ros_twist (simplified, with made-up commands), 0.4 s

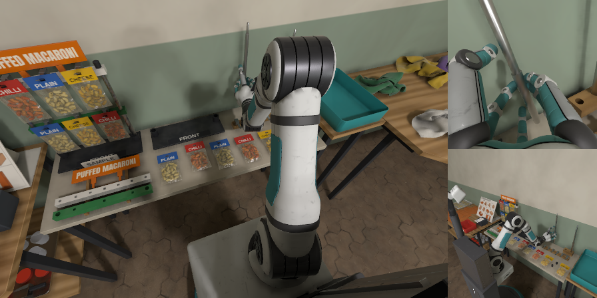R 719 -187 191, 96 -29 0, -9 -30 -95, 94, tips 0 -75 147, 14 -3 150, 10 12 149, -44 61 146, -17 -5 152. Base. Camera 13 161 718, 57 -20 -79, -33 -94 0

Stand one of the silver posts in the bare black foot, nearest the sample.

twist: {linear: {x: -0.008, y: 0.247, z: 0.004}, angular: {x: 0.01, y: -0.01, z: 0.33}}
gripper: {position: 0.079}
thumb: {thumb_x: 0.000, thumb_y: 0.000, thumb_z: 0.000}
index: {index_x: 0.000, index_y: 0.000, index_z: 0.000}
middle: {middle_x: 0.000, middle_y: 0.000, middle_z: 0.000}
ring: {ring_x: 0.000, ring_y: 0.000, ring_z: 0.000}
little: {little_x: 0.000, little_y: 0.000, little_z: 0.000}
cmd_vel: {linear: {x: 0.000, y: 0.000}, angular: {z: 0.000}}
